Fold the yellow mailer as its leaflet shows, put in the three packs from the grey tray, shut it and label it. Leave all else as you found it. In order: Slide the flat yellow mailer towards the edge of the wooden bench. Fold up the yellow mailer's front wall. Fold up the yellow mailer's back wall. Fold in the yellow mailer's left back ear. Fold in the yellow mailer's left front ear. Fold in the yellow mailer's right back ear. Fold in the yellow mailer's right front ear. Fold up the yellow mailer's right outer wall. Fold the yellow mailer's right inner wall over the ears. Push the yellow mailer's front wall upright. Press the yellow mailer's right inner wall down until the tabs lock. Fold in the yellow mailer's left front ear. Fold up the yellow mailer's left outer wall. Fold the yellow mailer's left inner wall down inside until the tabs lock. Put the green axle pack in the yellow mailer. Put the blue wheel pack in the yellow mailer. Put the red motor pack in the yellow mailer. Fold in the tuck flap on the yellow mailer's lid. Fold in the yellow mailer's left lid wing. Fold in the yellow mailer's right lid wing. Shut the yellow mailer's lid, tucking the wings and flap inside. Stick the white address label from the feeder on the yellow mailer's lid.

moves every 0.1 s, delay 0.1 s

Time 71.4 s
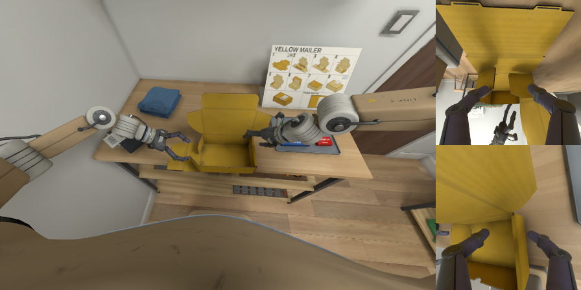C558 R536623333463585538583549473067t500458646i500542646e607536289 L466634330574567503496500600067t500542646i500458647e385574283 E505557

R484491494476530513500
R486496495477531512500
R487499495477532511500
R486501495477532510500
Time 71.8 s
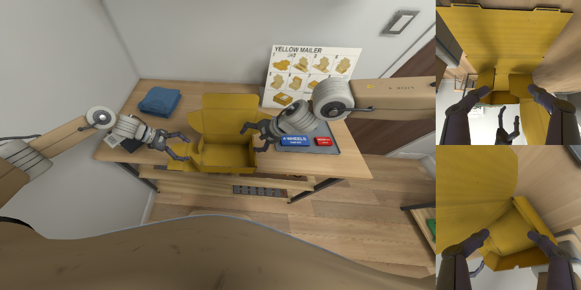C558 R530622331461589526552544426067t500458646i500542646e603537291 L466634330574567503496500600067t500542646i500458647e386574283 E505557

R486502496478531510500
R486502495478531510500
R487504495478531510500
R487511495478532510500
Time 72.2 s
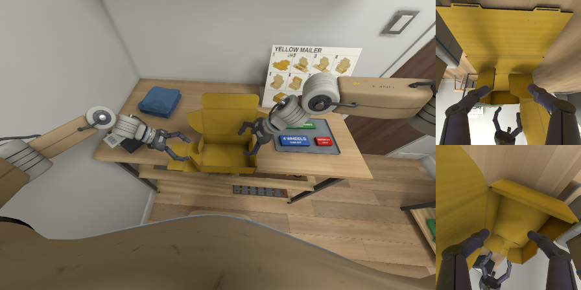C558 R524623330457589515508521402067t500458646i500542646e599542293 L466634330574567503496500600067t500542646i500458647e386574283 E505557

R488520496479530510500
R493535497487519506500e490527499
R498548498e488529498
R500544498500501501500
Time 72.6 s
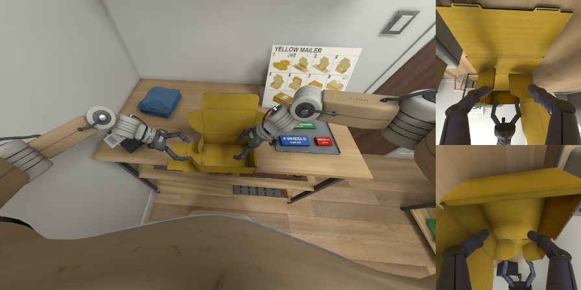C558 R520637329453588510479499402067t500458646i500542646e595553292 L466634330574567503496500600067t500542646i500458647e386574283 E505557

R501530499
R501518499501500500500
R501512499
R501507499
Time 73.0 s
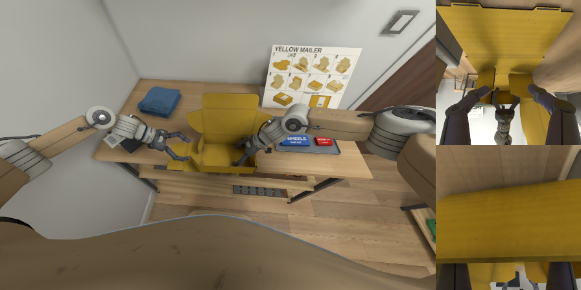C558 R520646329452587510479500402068t500458646i500542646e593558292 L466634330574567503496500600067t500542646i500458647e385574283 E505557

Rt500499500
Ri500499501
hold
Ri500499502 L503500499500499500500
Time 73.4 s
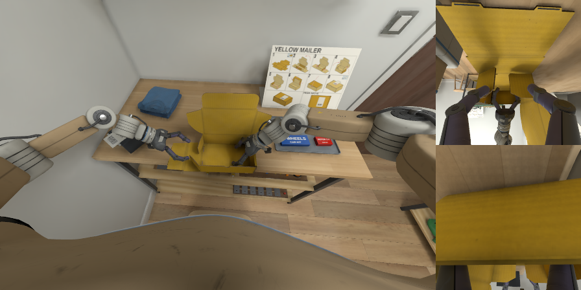C558 R520646330452587511479500402068t500459646i500543645e593558292 L466634330574567503496500600067t500542646i500458647e386574284 E505557

Rt500498501 L517505497500498500500
Ri500498502 L533510495500498500500
Ri500498502 L540508496
Rt500497500 L540503498
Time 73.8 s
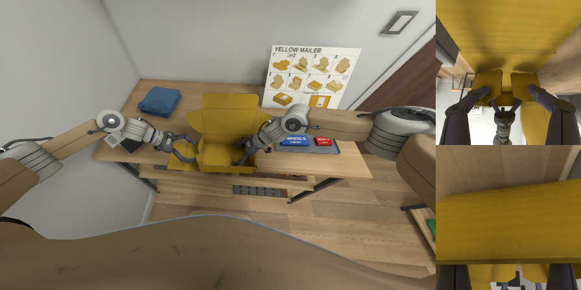C558 R520645330452587510479500402068t500458646i500543646e592558292 L477637329574567504494500600068t500542646i500458647e392578285 E505557

Ri500498502 L538499498
R501507498 L537499498
L527499504
Rt500497501 L516499509
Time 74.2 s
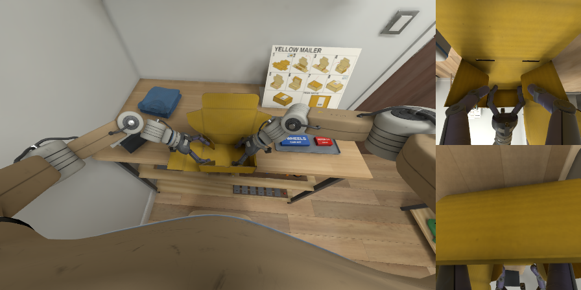C558 R520645329452587510479499402068t500458646i500542646e592558292 L491638329574567504494500600067t500542646i500459647e400581289 E505557

L507498509
L501498504
L497498495
L496499487t500501500i500499500
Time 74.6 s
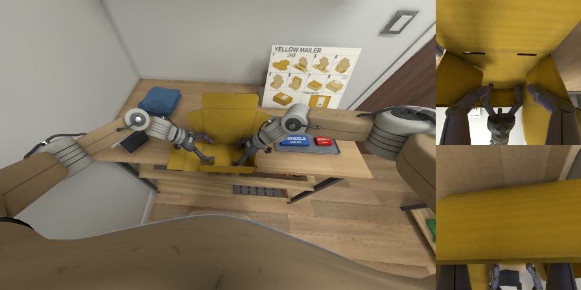C558 R520645329452587510479499402068t500458646i500542647e592558292 L492637331574567504494500600067t500542646i500459647e402581290 E505557

L497499485
L500499488
L501499493i500498500
L500499496
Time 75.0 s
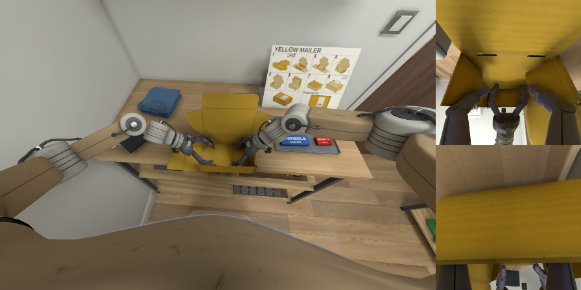C558 R520645329452587510479499402068t500458646i500542647e592558292 L491637327574567505494500600067t500542646i500459647e400582288 E505557

L493499501t500501500
L484499506i500497500
L470499507t500501501
L460499504
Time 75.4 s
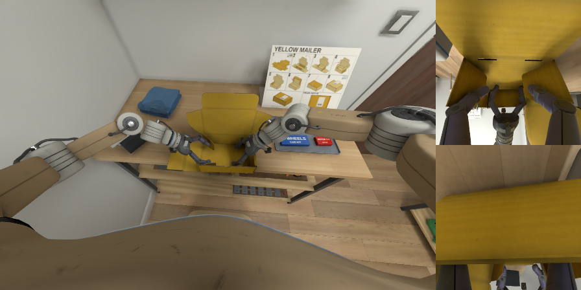C558 R520645329452587510479499402068t500458646i500542647e592558292 L485638329574567504494500600069t500543646i500458647e396580287 E505557

Ri500499501 L457499501i500499500
L460498501t500499500i500501500
Rt500496500 L475498500t500499499
hold
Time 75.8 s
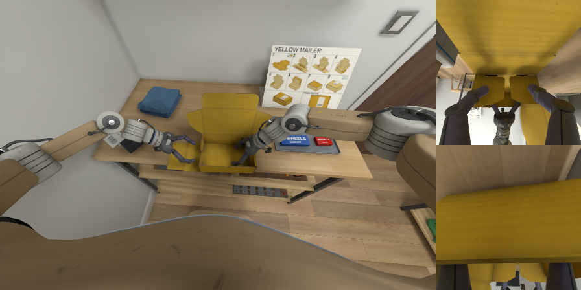C558 R520645329452587510479499402068t500458646i500542647e593558292 L470637329574567505494500600069t500543647i500457647e388576283 E505557

hold
hold
Ri500500501
hold
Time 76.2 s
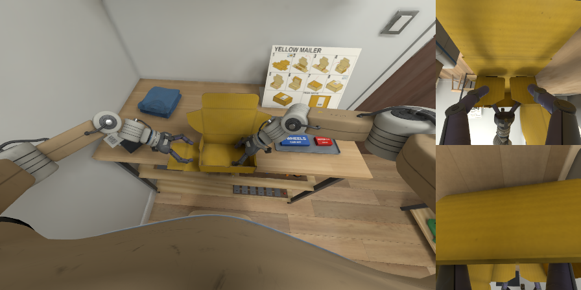C558 R520645329452587510479499402068t500457646i500542646e592558292 L470637329574567504494500600068t500542646i500458647e387576283 E505557

L500499496501498498500
L498500476504491491500
L495500452507483483500
L493497437509478478500
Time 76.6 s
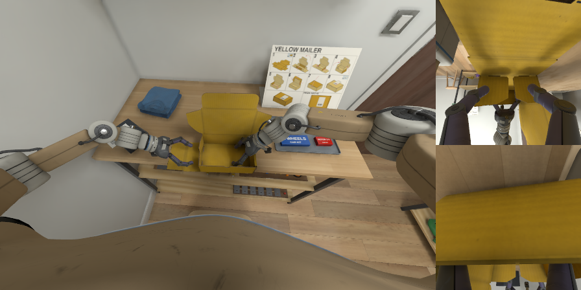C558 R520645329452587510479499402068t500458646i500542646e592558292 L469638320580558516482497598068t500542646i500458647e379579268 E505557

Rt500496501 L493495436510477477500
Ri500500502 L494497438510477476500
L495503444510477478500
L498525462508482484500
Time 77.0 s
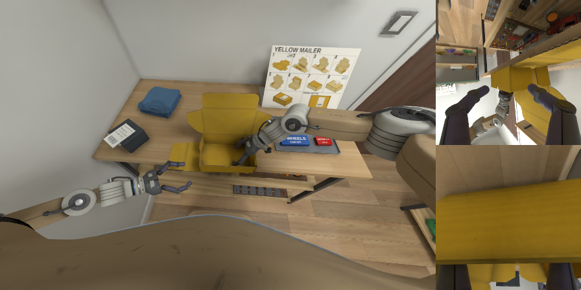C558 R520645330452587510479500402068t500457646i500541647e593558293 L467636297583528548452496587068t500542646i500458647e373581236 E505557

L504545485506488490500
Ri500501501 L510546516
L511531537501499499500
Ri500502501 L505509534500507502500
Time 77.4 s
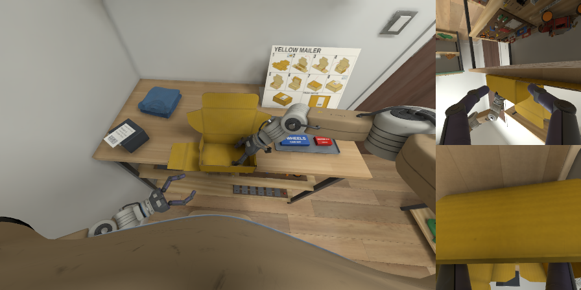C558 R520645330452587510479499402068t500457646i500541647e592558293 L469652301580517557443496582068t500542646i500458647e387595234 E505557

L498492516500513505500
Rt500497500 L493482506500517507500
L493482503500518507500
L494484508503518508500
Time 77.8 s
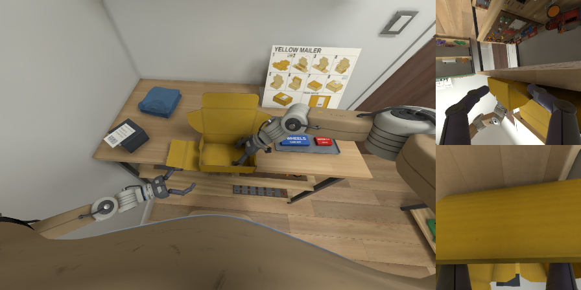C558 R520645330452587510479500402068t500458646i500542646e592558293 L468648305589523540461492592067t500542646i500458647e381589246 E505557

L497486512506518510500
L498488515507517511500
L499488515507517511500t500502501
L499489515507517511500
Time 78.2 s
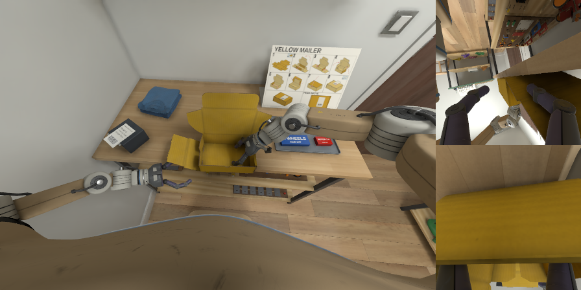C558 R520645330452587510479499402068t500458646i500542646e592558293 L467644310592533521485480597066t500541646i500458647e377583259 E505557

L500489515508517510500t500503501
L504489517510514507500t500503500
L509489518513511504500
L512490519514510502500t500503500
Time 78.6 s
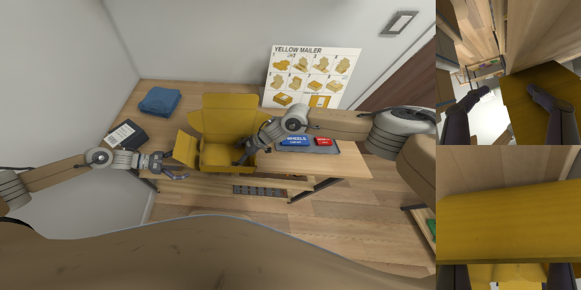C558 R520645329452587510479499402068t500458646i500542646e593558292 L468641317591541508506467594067t500542646i500458647e380579270 E505557

Rt500496501 L513491519514509501500t500503500
L517491518517506496500t500503500
L519492515520504491500t500503500
Ri500501502 L515492510524503490500
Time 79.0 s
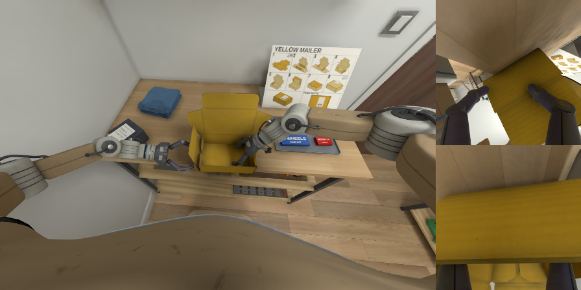C558 R520645329452587510479500402068t500458646i500542646e593558292 L474638324594534509512445583069t500543646i500458647e385581276 E505557

L508492506526502493500
L504492503526501494500
Rt500496500 L503493504526501494500
L502493504526499496500t500500499
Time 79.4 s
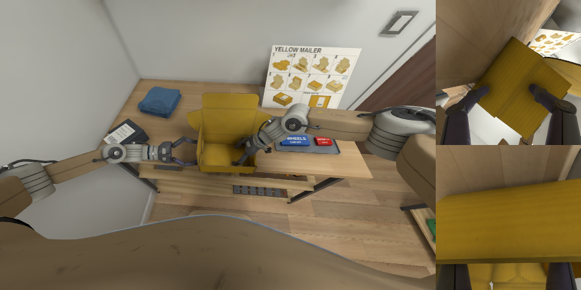C558 R520645329452587510479499402068t500458646i500542647e593558292 L476634327597519516507418557070t500545646i500458647e387583274 E505557

L501493505526497498500t500499500
Ri500502501 L501492504526496498500
L502492505526496498500
L502493505526495499500t500499500
